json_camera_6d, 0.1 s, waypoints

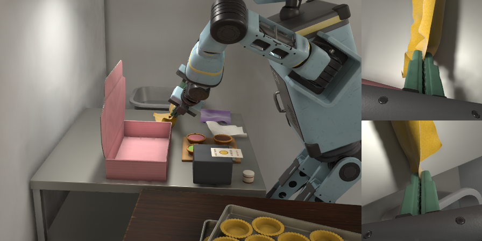R -14 -105 1718, -55 82 15, -83 -53 -17, 2. L -21 -26 1508, -41 41 81, 85 51 17, 2. Base. Camera 580, 3 -94 -35
{"right": {"position": [-0.014, -0.105, 1.718], "rotation": [0.065, 0.216, -0.974, -0.832, -0.527, -0.172], "gripper": 0.002}, "left": {"position": [-0.021, -0.026, 1.508], "rotation": [0.341, -0.759, 0.554, 0.846, 0.505, 0.172], "gripper": 0.002}, "base": [0.000, 0.000, 0.000]}

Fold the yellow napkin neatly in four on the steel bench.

{"right": {"position": [-0.001, -0.093, 1.723], "rotation": [0.047, 0.242, -0.969, -0.835, -0.523, -0.171], "gripper": 0.000}, "left": {"position": [-0.007, -0.015, 1.514], "rotation": [0.272, -0.641, 0.718, 0.819, 0.546, 0.176], "gripper": 0.000}, "base": [0.000, 0.000, 0.000]}
